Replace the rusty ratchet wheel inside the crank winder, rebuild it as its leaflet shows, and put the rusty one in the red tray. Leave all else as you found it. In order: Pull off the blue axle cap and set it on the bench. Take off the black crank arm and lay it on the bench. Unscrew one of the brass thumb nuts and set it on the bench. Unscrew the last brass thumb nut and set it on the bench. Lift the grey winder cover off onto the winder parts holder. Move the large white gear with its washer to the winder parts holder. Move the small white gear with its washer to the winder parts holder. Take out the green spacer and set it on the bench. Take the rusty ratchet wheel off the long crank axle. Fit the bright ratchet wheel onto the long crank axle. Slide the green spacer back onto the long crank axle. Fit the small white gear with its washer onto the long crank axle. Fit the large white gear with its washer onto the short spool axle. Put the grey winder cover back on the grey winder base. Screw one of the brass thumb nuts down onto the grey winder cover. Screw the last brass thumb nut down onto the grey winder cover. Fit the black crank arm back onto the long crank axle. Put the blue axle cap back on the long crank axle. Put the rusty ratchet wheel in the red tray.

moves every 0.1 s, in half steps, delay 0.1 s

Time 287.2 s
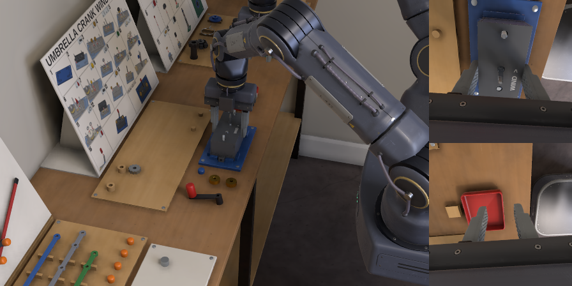C537 R532730649500600500597500475038e595628630 L513746589500600500597500475057e537646526

L501430498
L501412498
L501402498
L497414496
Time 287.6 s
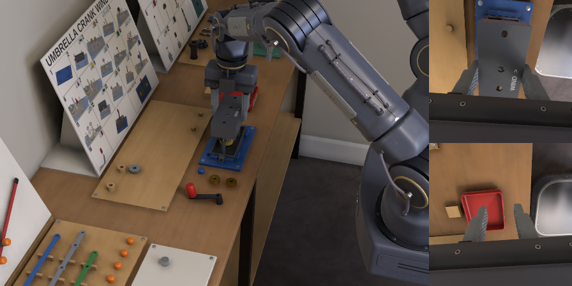C537 R532730649500600500597500475038e595628630 L512732589500600500597500475057e539640523

L487436495
L473470495
L461504493
L446538491
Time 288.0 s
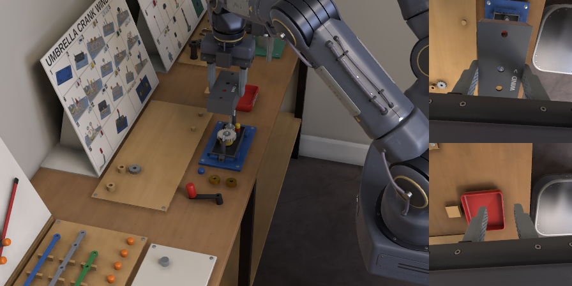C537 R532730649500600500597500475038e594628630 L509718589500600500597500475057e541637520

L436558489
L429572490
L424576490
L427576489502500501500
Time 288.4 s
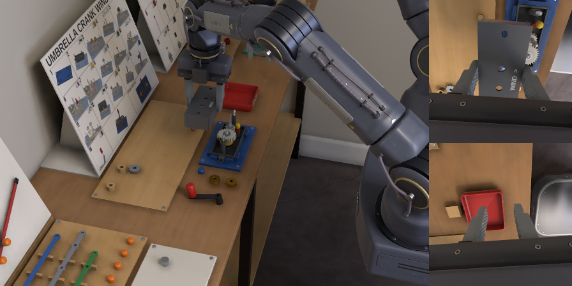C537 R532730649500600500597500475038e594628630 L496730587501600499597499475057e534647523

L437570490
L456562493
L478548495
L491532495
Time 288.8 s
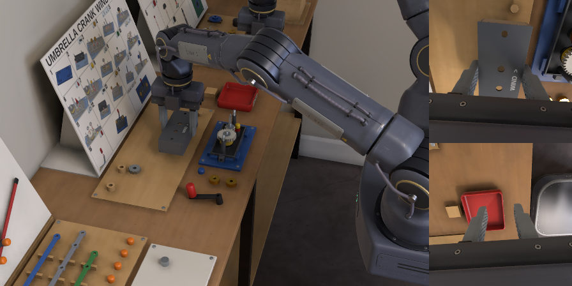C537 R532730649500600500597500475038e595628630 L482745586501600500597499475057e528662526

L497518496
L501506498
hold
hold
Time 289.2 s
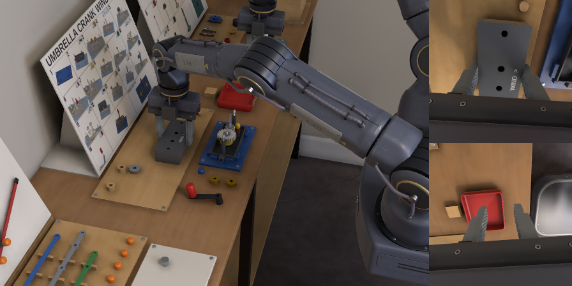C537 R532730649500600500597500475038e595628630 L481750585500600500597500475057e527666527

L503500499500500500515
hold
hold
hold
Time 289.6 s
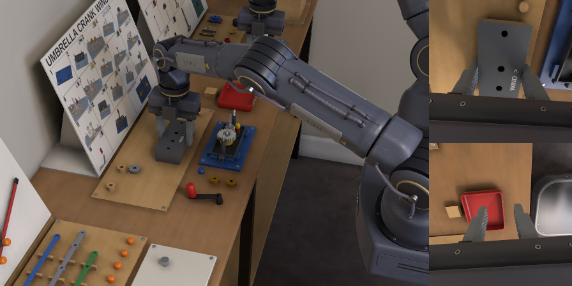C537 R532730649500600500597500475038e595628630 L481750585500600500597500475057e527666527

hold
hold
L501492498
L501482498
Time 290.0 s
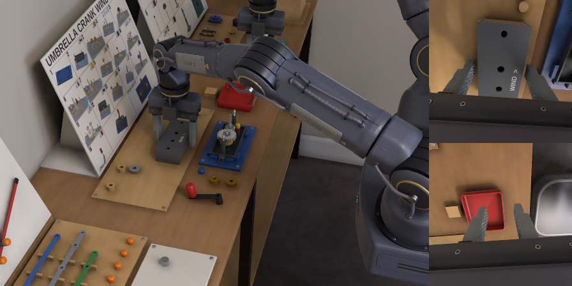C537 R532730649500600500597500475038e595628630 L481751585500600500597500475072e527666527

L504466497
L511450497
L529442497500500500480
L550442494
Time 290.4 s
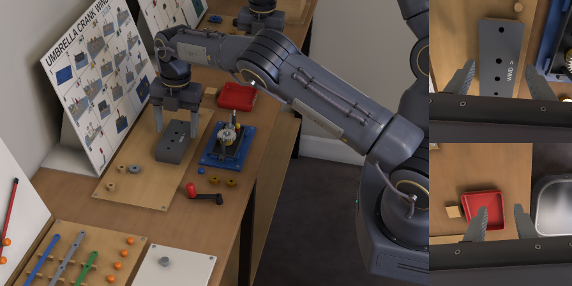C537 R532730649500600500597500475038e595628630 L483742585500600500597500475072e528662526

L571456494
L590470492
L594480492
L582484493
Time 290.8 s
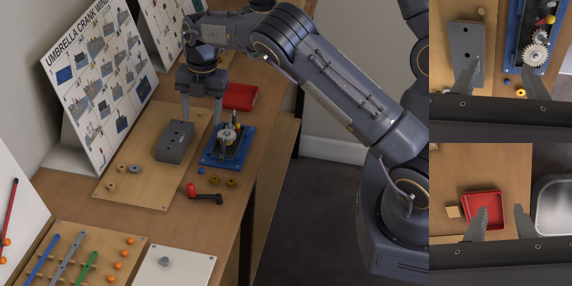C537 R532730649500600500597500475038e595628630 L499734584500600500597500475054e534647522

L562490493
L539494495501500498500
L521496498
hold
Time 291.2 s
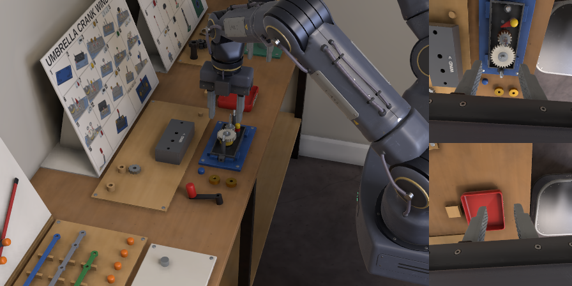C537 R532730649500600500597500475038e594628630 L510732584500600500597500475052e539639519

hold
hold
L502506496
L502514496
L502530496
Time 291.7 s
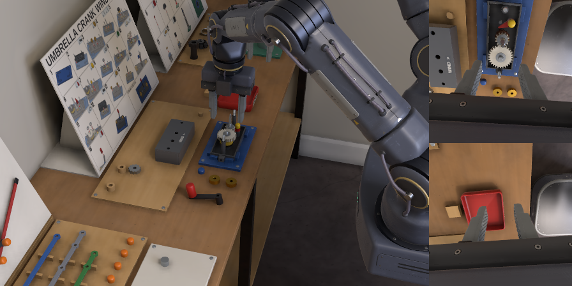C537 R532730649500600500597500475038e594628630 L511733584500600500597500475052e539638519

L501542498
L501544498
L501536498
L502524496
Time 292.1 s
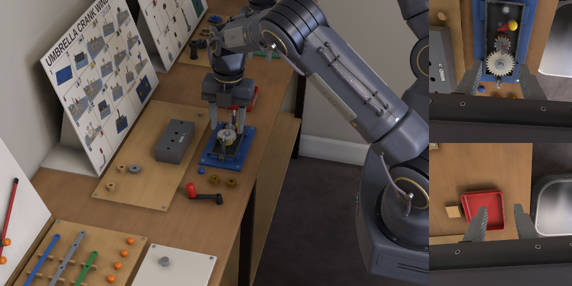C537 R532730649500600500597500475038e594628630 L511741584500600500597500475052e537642521

L501514498
hold
hold
L502498496500500500479
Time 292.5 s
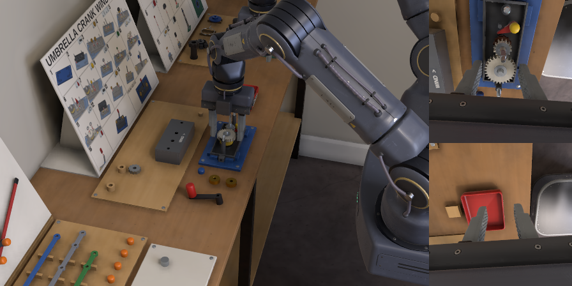C537 R532730649500600500597500475038e595628630 L511745584500600500597500475052e536644522

hold
hold
hold
hold
hold
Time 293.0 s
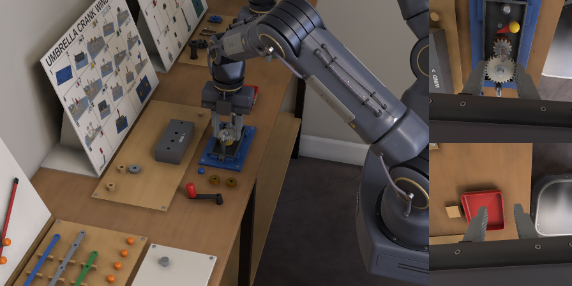C537 R532730649500600500597500475038e595628630 L511745583500600500597500475040e536644522

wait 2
L501486498
L501472498
L501450498
L499434497
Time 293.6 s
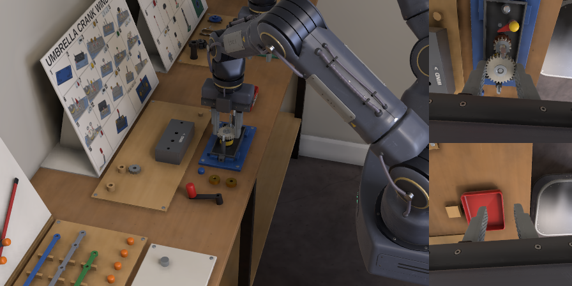C537 R532730649500600500597500475038e594628630 L511742583500600500597500475040e537642522

L493438492
L482458482
L465490467
L452518453
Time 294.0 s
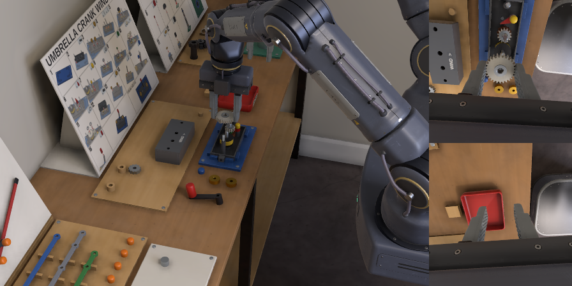C537 R532730649500600500597500475038e594628630 L509731582500600500597500475040e538637517

L436538440
L426546433
L421548426
L420548428
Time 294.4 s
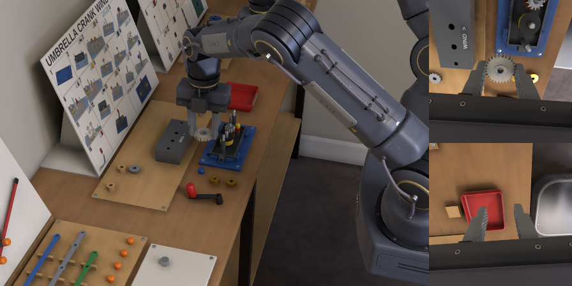C537 R532730649500600500597500475038e594628630 L496738570501600500597499475040e532642511

L426546430
L427546431
L442540448
L462532465
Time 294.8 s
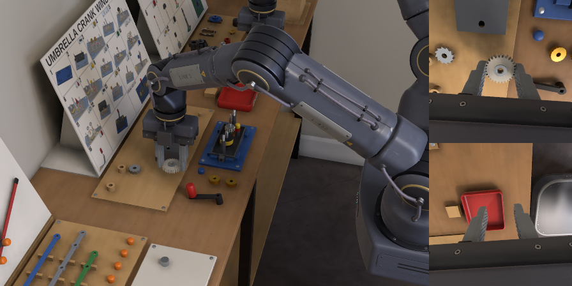C537 R532730649500600500597500475038e595628630 L479748555501600500597499475040e524650504

L481524481
L493516492
L500510496
hold
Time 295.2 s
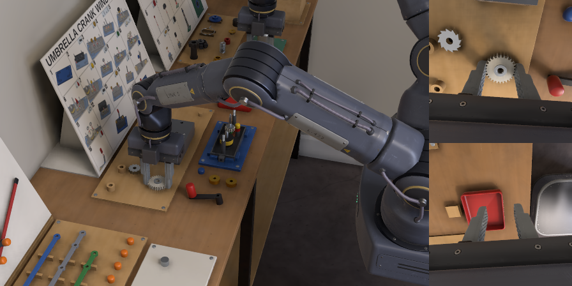C537 R532730649500600500597500475038e595628630 L473754550500600500597500475040e521655503

hold
L503500499500500500512
hold
hold
hold
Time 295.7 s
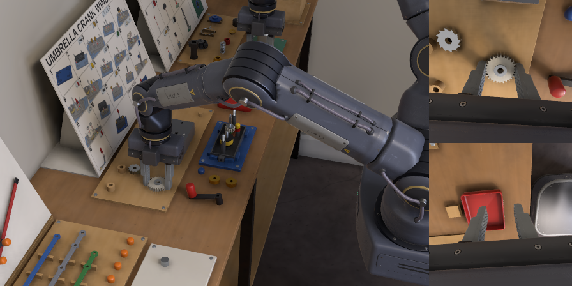C537 R532730649500600500597500475038e595628630 L473754550500600500597500475041e521655503

L501498498
hold
L501492498
L502480501
L511462510
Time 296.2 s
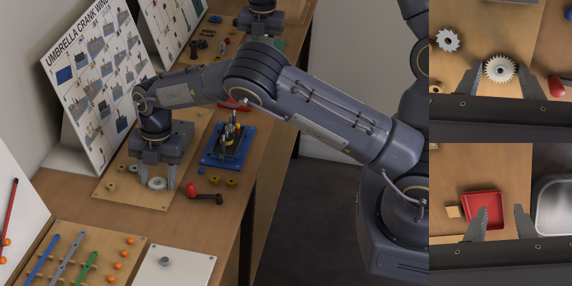C537 R532730649500600500597500475038e595628630 L473754550500600500597500475052e522655503

L525448522
L543444542500500500480e521468511
L565458562
L579468579
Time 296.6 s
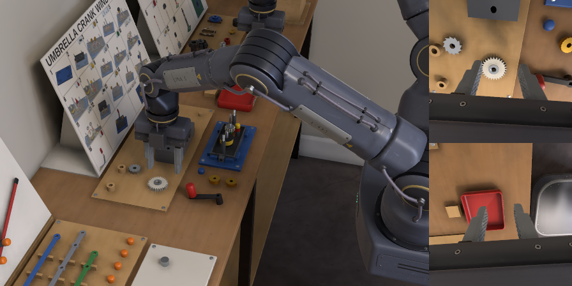C537 R532730649500600500597500475038e595628630 L478744555500600500597500475052e525649504

L584470586
L584470586
L585470584
L581472578
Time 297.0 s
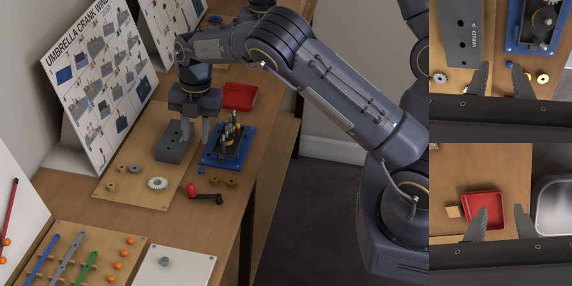C537 R532730649500600500597500475038e595628630 L496738574500600500597500475032e532643514

L572474571
L554480552
L536488534
L519494516
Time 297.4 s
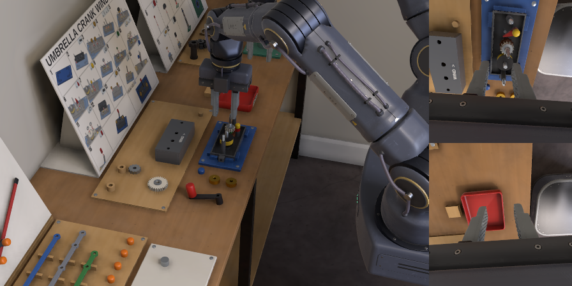C537 R532730649500600500597500475038e595628630 L511733589500600500597500475032e539641523

L507496504
hold
L501498498
hold
L501502498
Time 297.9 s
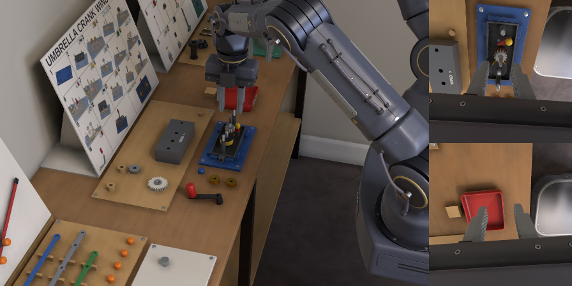C537 R532730649500600500597500475038e595628630 L513732591500600500597500475032e540641525

L502510496
L502524496
L502538496
L502544496
